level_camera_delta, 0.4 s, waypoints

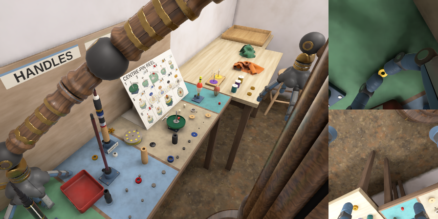R 559 579 761, 0 100 0, -95 0 31, 195, tips 0 -110 179, 109 0 179, 0 109 179, -109 0 179. L -461 763 380, 0 100 0, -89 0 46, 11, tips 0 16 162, 135 0 165, 0 -15 162, -137 0 165. Base. Camera 764, 0 63 78, 100 0 0

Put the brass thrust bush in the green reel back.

R500500500500500500500 L501490500500500500489t500498499i492500506m500504498r506500504 B500500500
